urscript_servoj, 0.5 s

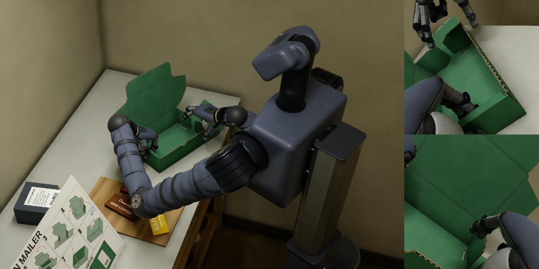R joints -2 15 -28 127 -19 -69 36, 477 -130 85, 35 0 -94, 94 -4 35, 91, tips 15 -6 124, 24 100 126, 7 100 125, -10 40 66, -21 39 60. L joints 40 17 -38 77 69 -84 -63, 535 60 48, 1 -1 -100, 9 100 -1, 3, tips 15 -36 124, 25 -54 125, 7 -54 125, -10 -43 56, -22 -41 51. Torso joints 779. Base. Camera -499 1075 1486, 45 -58 -68, -76 -64 4
servoj([-0.0384, 0.2650, -0.4883, 2.2086, -0.3385, -1.2010, 0.6288]) # right
rq_move(13) # right
set_thumb([0.015, -0.006, 0.124]) # right
set_index([0.024, 0.100, 0.126]) # right
set_middle([0.007, 0.100, 0.125]) # right
set_ring([-0.010, 0.040, 0.066]) # right
set_little([-0.021, 0.039, 0.060]) # right
servoj([0.7024, 0.3024, -0.6583, 1.3434, 1.2070, -1.4619, -1.1015]) # left
rq_move(248) # left
set_thumb([0.015, -0.036, 0.124]) # left
set_index([0.025, -0.054, 0.125]) # left
set_middle([0.007, -0.054, 0.125]) # left
set_ring([-0.010, -0.043, 0.056]) # left
set_little([-0.022, -0.041, 0.051]) # left
set_torso([0.779])
set_base([0.000, 0.000, 0.0000])

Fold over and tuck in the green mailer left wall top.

servoj([0.0089, 0.2752, -0.4266, 2.1942, -0.2543, -1.2873, 0.5973]) # right
rq_move(0) # right
set_thumb([0.015, -0.012, 0.123]) # right
set_index([0.024, 0.106, 0.125]) # right
set_middle([0.007, 0.106, 0.125]) # right
set_ring([-0.010, 0.040, 0.065]) # right
set_little([-0.021, 0.039, 0.059]) # right
servoj([0.6957, 0.3024, -0.6639, 1.3323, 1.2049, -1.4617, -1.1112]) # left
rq_move(255) # left
set_thumb([0.021, -0.071, 0.106]) # left
set_index([0.018, -0.033, 0.114]) # left
set_middle([0.005, -0.039, 0.117]) # left
set_ring([-0.010, -0.042, 0.056]) # left
set_little([-0.021, -0.041, 0.052]) # left
set_base([0.000, 0.000, -0.0003])
